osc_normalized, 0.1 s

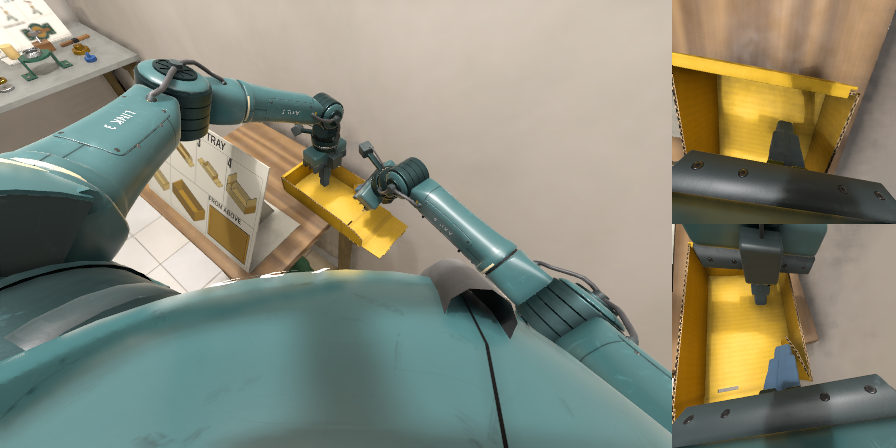R 535 134 45, 39 50 -77, 91 -31 26, 0. L 555 246 15, -6 2 -100, 92 -39 -7, 0. Base. Head 22 56. Camera 92 26 554, 52 21 -83, 37 -93 0

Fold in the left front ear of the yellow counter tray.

[-0.070, -0.023, 0.077, 0.034, 0.065, 0.010, 1.00, 0.000, 0.000, 0.000, 0.000, 0.000, 0.000, 1.00, 0.000, 0.000, 0.000, 0.000, 0.000]
